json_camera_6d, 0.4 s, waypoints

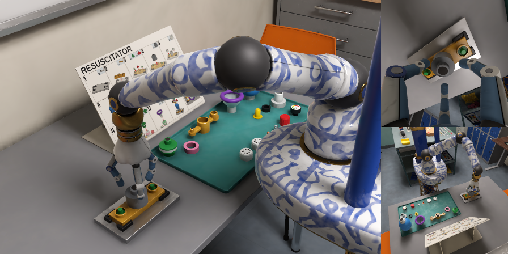R -137 144 1137, 3 83 55, 97 10 -20, 66, tips 0 -41 146, 35 20 146, -35 21 146. Base. Camera 833, -3 -83 -55
{"arm": {"position": [-0.137, 0.144, 1.137], "rotation": [0.223, -0.542, 0.810, 0.974, 0.096, -0.203], "gripper": 0.066, "thumb": [0.000, -0.041, 0.146], "index": [0.035, 0.020, 0.146], "middle": [-0.035, 0.021, 0.146]}, "base": [0.000, 0.000, 0.000]}

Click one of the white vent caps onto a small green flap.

{"arm": {"position": [-0.089, 0.087, 1.140], "rotation": [-0.039, -0.552, 0.833, 0.999, -0.051, 0.013], "gripper": 0.066, "thumb": [0.000, -0.042, 0.146], "index": [0.035, 0.020, 0.146], "middle": [-0.035, 0.021, 0.147]}, "base": [0.000, 0.000, 0.000]}
